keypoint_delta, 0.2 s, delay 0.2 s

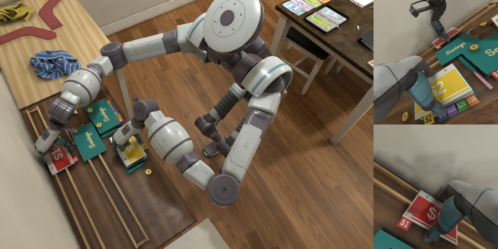R -584 1188 615, 0 100 -1, -81 -1 -59, 74, tips 21 -6 153, 21 121 155, 9 54 93. L -261 1179 655, 1 100 -1, 83 0 56, 68, tips 21 3 153, 22 -116 155, 9 -56 79. Camera 1218, 1 83 55, 100 -1 0

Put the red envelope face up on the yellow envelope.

R500507500504500503496500497t500502500i500500499m500500500 L500500500488501492512501508t501488501i500511501m500501501
